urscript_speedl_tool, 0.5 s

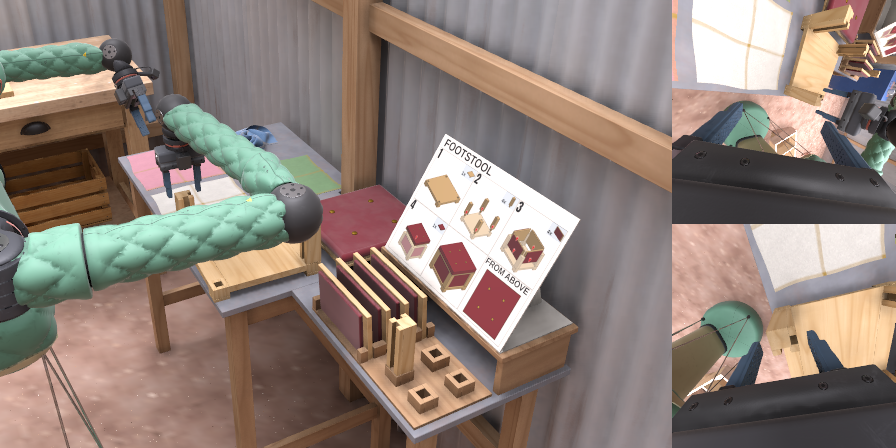R -378 931 1651, 0 100 1, 89 0 45, 63. L -504 852 1862, 43 76 -49, 37 -64 -67, 110. Base. Camera 1103, 0 53 85, 100 -1 0

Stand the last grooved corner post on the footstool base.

speedl(in_tool([-0.148, 0.053, -0.052, 0.01, -0.02, -0.02]), a=5) # right
rq_move(110) # right
speedl(in_tool([0.000, 0.001, 0.000, 0.00, 0.00, 0.00]), a=5) # left
rq_move(0) # left
set_base([0.000, 0.000, 0.000])
